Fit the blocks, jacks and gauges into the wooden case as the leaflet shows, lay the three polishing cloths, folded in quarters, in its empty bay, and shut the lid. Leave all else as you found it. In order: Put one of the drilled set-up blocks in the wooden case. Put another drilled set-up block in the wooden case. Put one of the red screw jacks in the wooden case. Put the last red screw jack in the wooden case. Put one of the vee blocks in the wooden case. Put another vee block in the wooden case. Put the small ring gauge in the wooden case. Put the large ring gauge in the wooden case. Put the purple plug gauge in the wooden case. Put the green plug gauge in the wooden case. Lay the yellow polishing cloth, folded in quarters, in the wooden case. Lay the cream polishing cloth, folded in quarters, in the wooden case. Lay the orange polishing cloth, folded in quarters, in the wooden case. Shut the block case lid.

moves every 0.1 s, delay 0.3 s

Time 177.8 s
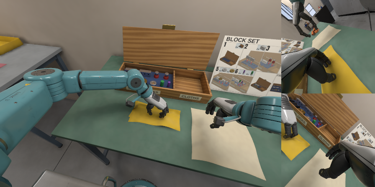C548 R569601302500600500521500598046t515516624i521577626m504578625e628548241 L518623320500600500402500521034t515478624i521429625m504429625e426564311 E512548

hold
Lm500499501
Li500499501
Lm501499501
hold
Lt500496500i500502500m500502500
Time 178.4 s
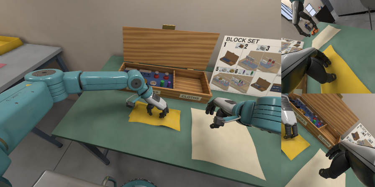C548 R569601302500600500521500598046t515516624i521577626m504578625e628548241 L518623320500600500402500521034t515478624i521430626m504429625e427565311 E512548

Lt500494500i500506500m500505500
L499504500
Lt500495500i500506500m500505500
Lt500495500i500506500m500505500
Lt500495500i500506500m500505500
Lt500495500i500506500m500505500
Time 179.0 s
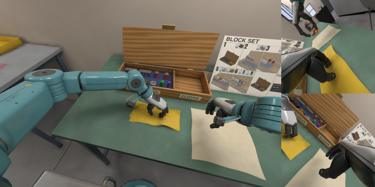C548 R569601302500600500521500598046t515516624i521577626m504578625e628548241 L518623320501600500402501521025t515474625i521435626m504434625e427565311 E512548

Lt500495500i500506500m500505500
Lt500494500i500506500m500505500
Lt500494500i500506500m500505500
Lt500494499i500507499m500505500
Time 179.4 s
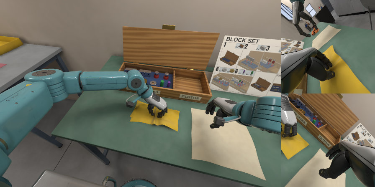C548 R569601302500600500521500598046t515516624i521577626m504578625e628548241 L518623320501600500402501521013t515469625i521441626m504440625e427565311 E512548

Lt501493500i500507499m500505500
Lt501493500i500504499m500506500
L498504499t501498499i499502499m500506499
Lt501488496i499507497m500504498
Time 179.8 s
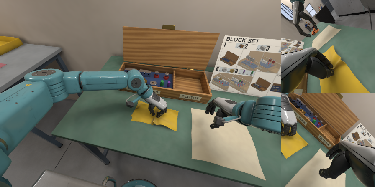C548 R569601302500600500521500598046t515516624i521577626m504578625e628548241 L518623320501600500402501521004t514465625i522447626m504445626e427565311 E512548

Lt503474490i498516493m500507495
Lt505462483i497524489m501511494
Lt506460480i496526487m501512493
L499504500
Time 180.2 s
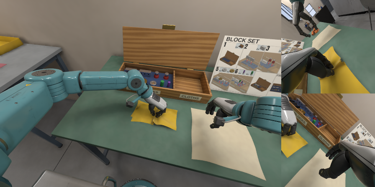C548 R569601302500600500521500598046t515516624i521577626m504578625e628548241 L518623320500600500402500521001t514464625i522449626m504448626e427564311 E512548

hold
hold
hold
hold
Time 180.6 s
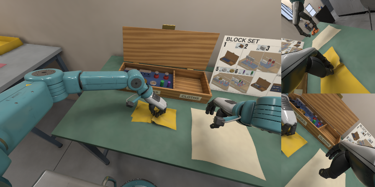C548 R569601302500600500521500598046t515516624i521577626m504578625e628548241 L518623320500600500402500521000t514462625i522450625m506448625e427564311 E512548

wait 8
L498505500
hold
hold
Lm499512494
hold
hold
L500500500500500500500t506460479
L499500500m501512493
L498500500
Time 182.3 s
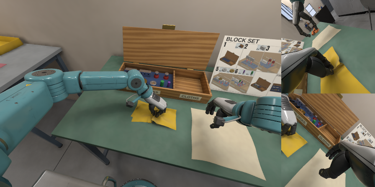C548 R569601302500600500521500598046t515516624i521577626m504578625e628548241 L518623320500600500402500521000t513462625i522450625m504449625e427565311 E512548

L499495500
L499490500
L500484500
L500481500
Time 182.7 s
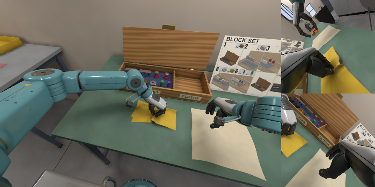C548 R569601302500600500521500598046t515516624i521577626m504578625e628548241 L518622320500600500402500521000t514462625i522451625m508449625e426564311 E512548

L500480500
L500481500
L501480500
L500480500
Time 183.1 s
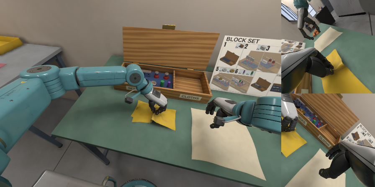C548 R569601302500600500521500598046t515516624i521577626m504578625e628548241 L518615320500600500402500521000t514462625i522451625m508449625e425561311 E512548

L500481500
L500481500
L501480500e502486503
L500480500
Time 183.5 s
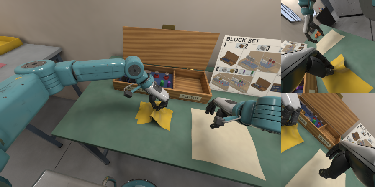C548 R569601302500600500521500598046t515516624i521577626m504578625e628548241 L518606320500600500402500521000t514462625i522451625m508449625e425557312 E512548

L500481500
L500481500
L500483500
L500487500
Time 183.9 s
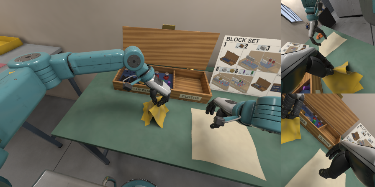C548 R569601302500600500521500598046t515516624i521577626m504578625e628548241 L518598320500600500402500521000t514462625i522451625m508449625e425552313 E512548

L500492500
L500495500
hold
hold
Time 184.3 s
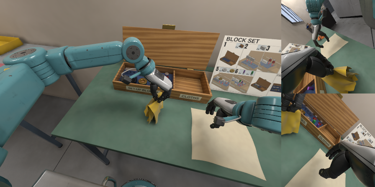C548 R569601302500600500521500598046t515516624i521577626m504578625e628548241 L518592320501600500402501521000t514462625i522451625m508449625e425549313 E512548

hold
hold
hold
hold
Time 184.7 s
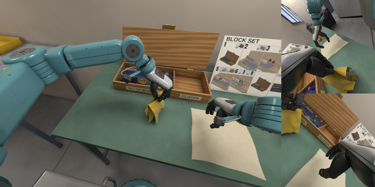C548 R569601302500600500521500598046t515516624i521577626m504578625e628548241 L518591320500600500402500521000t514462625i522451625m508449625e425549313 E512548

hold
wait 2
Li496525487
hold
hold
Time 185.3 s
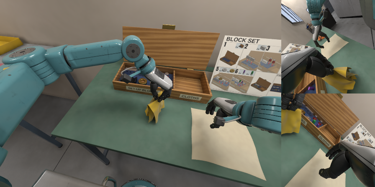C548 R569601302500600500521500598046t515516624i521577626m504578625e628548241 L518591320500600500402500521000t514462625i522451625m508449625e425549313 E512548

hold
hold
hold
hold
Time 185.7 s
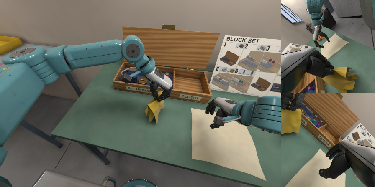C548 R569601302500600500521500598046t515516624i521577626m504578625e628548241 L518591320500600500402500521000t513462625i522452625m508449625e425549313 E512548

hold
hold
hold
hold
hold
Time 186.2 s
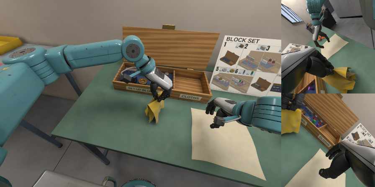C548 R569601302500600500521500598046t515516624i521577626m504578625e628548241 L518591320500600500402500521000t513462625i522452625m508449625e425549313 E512548

L501492500
L500485500
L498482501
L493483502
L478487505
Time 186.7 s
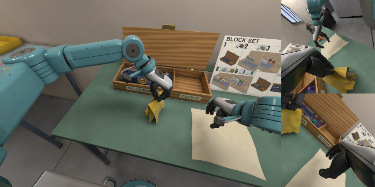C548 R569601302500600500521500598046t515516624i521577626m504578625e628548241 L518589320500600500402500521000t513462625i522452625m508449625e425547313 E512548

L469492506
L494499501e496497499
L530503493e528496507
L551501490500500501500e544495509
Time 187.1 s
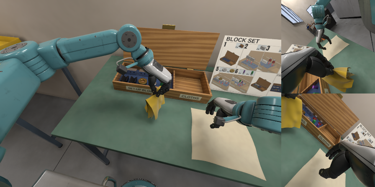C548 R569601302500600500521500598046t515516624i521577626m504578625e628548241 L512583321501600500402501521000t513462625i522452625m508449625e418546312 E512548

L544497491e539495506
L490497502e492498499
L443499512e450504491
L462502508e466504493
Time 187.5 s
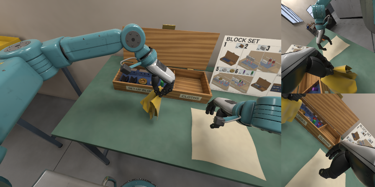C548 R569601302500600500521500598046t515516624i521577626m504578625e627548241 L523583319500600500402500521000t513462625i522452625m508449625e432544315 E512548

L513504496
L546501490
L542498492
L489497503
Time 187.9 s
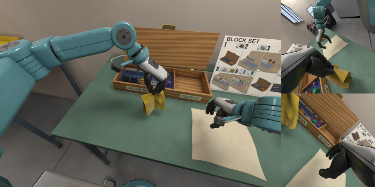C548 R569601302500600500521500598046t515516624i521577626m504578625e629548241 L514583321501600500402501521000t513462625i522452625m508449625e425545313 E512548

L441498512e447502490
L457502508e463501493
L503504499
L528504494
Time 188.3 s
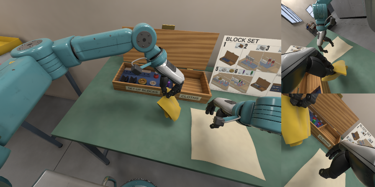C548 R569602302500600500521500598046t515516624i521577626m504578625e627548241 L518583320500600500402500521000t513462625i522452625m508449625e422545313 E512548

L524501495
L507500498
L495500501
L494500501
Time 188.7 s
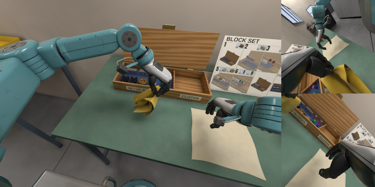C548 R568601302500600500521500598046t515516624i521577626m504578625e627548241 L518584320500600500402500521000t513462625i522452625m508449625e426545314 E512548

hold
L499500500
hold
hold
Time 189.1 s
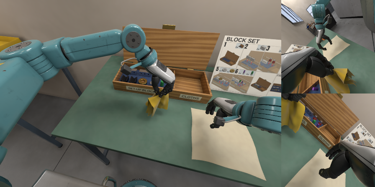C548 R569601302500600500521500598046t515516624i521577626m504578625e628548241 L518584320500600500402500521000t513462625i522452625m508449625e426545314 E512548

hold
hold
hold
hold
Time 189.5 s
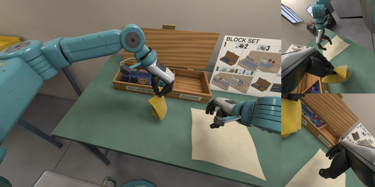C548 R569601302500600500521500598046t515516624i521577626m504578625e628548241 L518584320500600500402500521000t513462625i522452625m508449625e426545314 E512548

hold
hold
hold
hold
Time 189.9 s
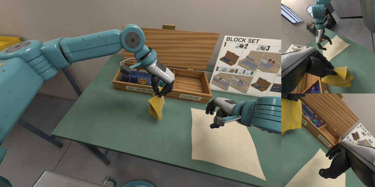C548 R569601302500600500521500598046t515516624i521577626m504578625e628548241 L518584320500600500402500521000t513462625i522452625m508449625e426545314 E512548

hold
hold
hold
hold
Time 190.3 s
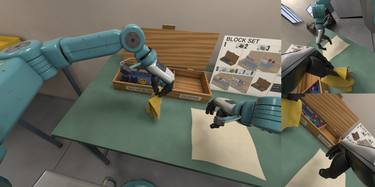C548 R569601302500600500521500598046t515516624i521577626m504578625e628548241 L518584320500600500402500521000t513462625i522452625m508449625e426545314 E512548

hold
hold
hold
hold
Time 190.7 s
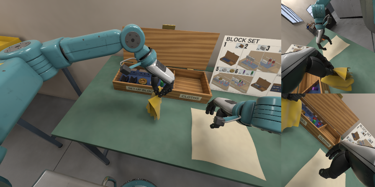C548 R569601302500600500521500598046t515516624i521577626m504578625e628548241 L518584320500600500402500521000t513462625i522452625m508449625e426545314 E512548

hold
hold
hold
hold
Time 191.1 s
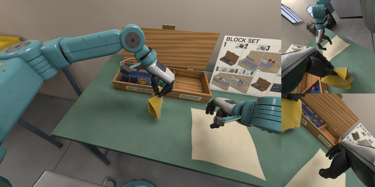C548 R569601302500600500521500598046t515516624i521577626m504578625e628548241 L518584320500600500402500521000t513462625i522452625m508449625e426545314 E512548

hold
hold
hold
hold
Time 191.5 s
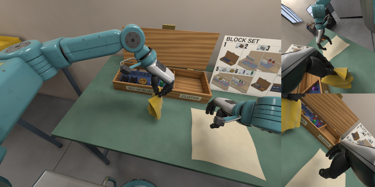C548 R569601302500600500521500598046t515516624i521577626m504578625e628548241 L518584320500600500402500521000t513462625i522452625m508449625e426545314 E512548

hold
hold
hold
hold
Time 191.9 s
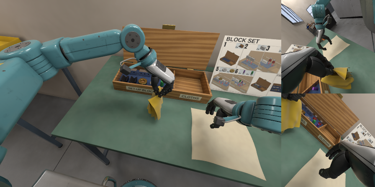C548 R569601302500600500521500598046t515516624i521577626m504578625e628548241 L518584320500600500402500521000t513462625i522452625m508449625e426545314 E512548

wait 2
L499500501500499500500
L498500501500497500500
L497500502500494500500
L496499503500491500500
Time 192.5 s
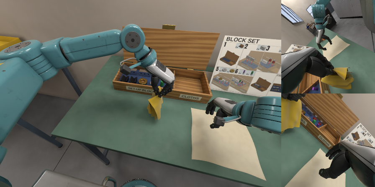C548 R569601302500600500521500598046t515516624i521577626m504578625e628548241 L518584320500600500402500521000t513462625i522452625m508449625e425545314 E512548

L494499504500489500500
L492500504500488500500
L492500505500487500500
L493500505500486500500
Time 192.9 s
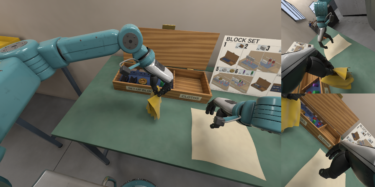C548 R569601302500600500521500598046t515516624i521577626m504578625e628548241 L516584321500600500401500511000t513462625i522452625m508449625e422544313 E512548

L493500504500486500500e490493497
L493500505500487500500e491492497
L492499505500487500500
L492500505500487500500
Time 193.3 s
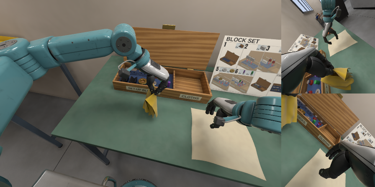C548 R569601302500600500521500598046t515516624i521577626m504578625e628548241 L513584323500600500400500491000t513462625i522452625m508449625e418543312 E512548

L492500505500487500500
L493499505500486500500
L493499504500486500500
L493500504500487500500
